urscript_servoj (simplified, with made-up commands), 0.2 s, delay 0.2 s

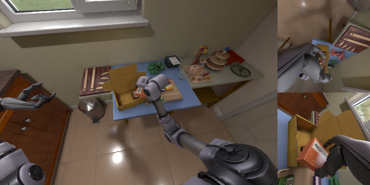R joints 19 8 122 11 -95 -31, 535 -309 164, 23 -30 -92, 87 50 5, 50, tips 15 3 125, 24 91 126, 5 45 63, -12 43 56, -28 40 51. L joints 67 12 56 68 -109 151, 710 175 334, 42 -91 0, 41 19 89, 37, tips 15 -11 125, 24 -82 126, 5 -44 74, -11 -40 66, -27 -38 60. Torso joints 462. Base. Head -36 56. Camera 217 -42 715, 45 -33 -83, -59 -81 0
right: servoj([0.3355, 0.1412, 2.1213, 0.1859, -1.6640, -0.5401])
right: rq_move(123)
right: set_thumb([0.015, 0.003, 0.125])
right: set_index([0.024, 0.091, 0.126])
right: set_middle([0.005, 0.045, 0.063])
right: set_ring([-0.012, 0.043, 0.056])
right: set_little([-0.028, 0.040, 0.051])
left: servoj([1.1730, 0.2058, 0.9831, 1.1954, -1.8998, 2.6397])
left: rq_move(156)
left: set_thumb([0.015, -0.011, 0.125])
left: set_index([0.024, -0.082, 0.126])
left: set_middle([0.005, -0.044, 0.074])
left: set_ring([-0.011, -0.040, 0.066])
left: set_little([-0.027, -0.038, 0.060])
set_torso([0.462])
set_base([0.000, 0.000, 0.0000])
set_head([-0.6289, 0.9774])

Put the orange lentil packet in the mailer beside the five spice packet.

right: servoj([0.4865, -0.0121, 1.9407, 0.3317, -1.7109, -0.8953])
right: rq_move(162)
right: set_thumb([0.017, 0.021, 0.125])
right: set_index([0.024, 0.074, 0.126])
right: set_middle([0.005, 0.044, 0.063])
right: set_little([-0.027, 0.039, 0.052])
left: rq_move(155)
left: set_index([0.024, -0.083, 0.126])
left: set_middle([0.005, -0.043, 0.074])
left: set_little([-0.027, -0.038, 0.059])
set_base([0.000, 0.000, -0.0001])
